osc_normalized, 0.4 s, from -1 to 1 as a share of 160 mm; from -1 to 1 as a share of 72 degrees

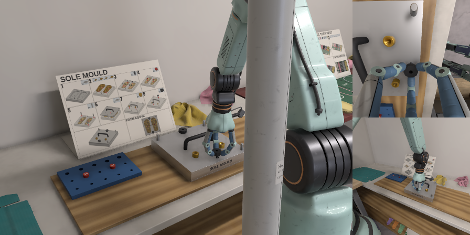R 385 -141 80, 1 -1 -100, -86 52 -2, 26, tips 0 -21 146, 17 10 146, -19 11 146. Base. Camera -297 527 657, 73 -53 -44, -58 -82 3

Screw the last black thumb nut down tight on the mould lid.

[0.003, -0.001, -0.045, 0.000, 0.000, 0.000, 0.85, 0.000, 0.016, -0.005, -0.007, -0.007, -0.002, 0.016, -0.012, -0.010, 0.000, 0.000, 0.000]
